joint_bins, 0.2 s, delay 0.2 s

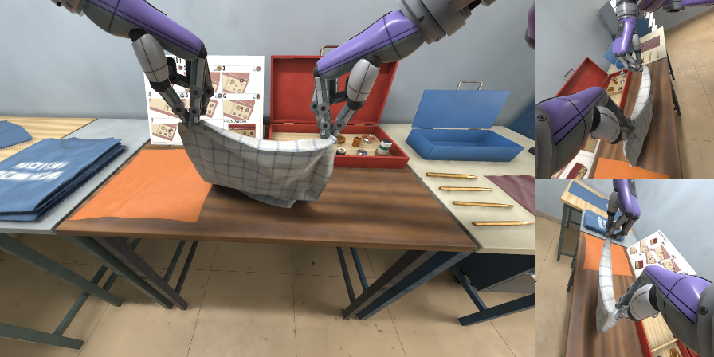R joints 136 47 -65 112 101 -81 12, 476 -79 1026, 1 0 -100, 55 84 1, 0, tips 14 41 125, 24 49 125, 7 49 125, -10 43 56. L joints 149 56 -76 110 112 -78 3, 467 131 1047, 0 0 -100, -54 84 0, 0, tips 15 -41 125, 25 -48 125, 5 -50 125, -10 -43 55. Torso joints 262. Base. Head 3 41. Camera 212 4 1151, 75 4 -66, 5 -100 0

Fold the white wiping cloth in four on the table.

137 126 137 119 142 115 123 0 128 128 128 128 128 128 128 128 128 128 128 128 131 121 139 122 134 117 130 0 128 128 128 128 128 128 128 128 128 128 128 128 129 128 128 128 128 128
